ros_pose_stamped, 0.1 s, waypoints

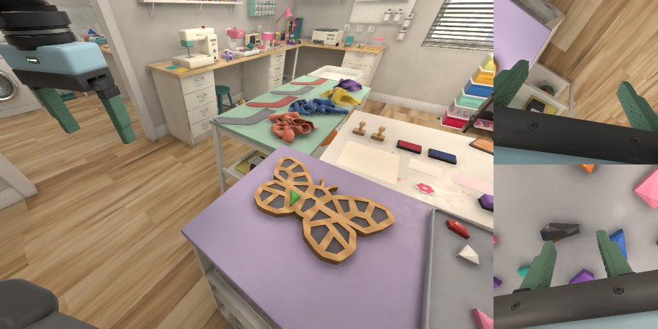R 449 -508 71, 0 1 -100, 46 -89 -1, 51. L 413 335 286, 0 0 -100, 0 100 0, 110. Base. Head 16 40. Camera 220 23 439, 73 21 -65, 27 -96 0
right_pose: {position: {x: 0.4491, y: -0.5084, z: 0.0710}, orientation: {x: -0.971, y: -0.239, z: -0.001, w: 0.005}}
right_gripper: {position: 0.0508}
left_pose: {position: {x: 0.4134, y: 0.3354, z: 0.2860}, orientation: {x: 0.000, y: 1.000, z: 0.000, w: 0.000}}
left_gripper: {position: 0.1100}
base: {forward: 0.0000, left: 0.0000, turn_left: 0.000}
head: {pan: 0.276, tilt: 0.703}

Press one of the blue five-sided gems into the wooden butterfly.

right_pose: {position: {x: 0.4306, y: -0.5696, z: 0.0655}, orientation: {x: -0.965, y: -0.263, z: -0.002, w: 0.002}}
left_pose: {position: {x: 0.4136, y: 0.3356, z: 0.2859}, orientation: {x: 0.000, y: 1.000, z: 0.000, w: 0.000}}
base: {forward: 0.0004, left: 0.0005, turn_left: 0.001}
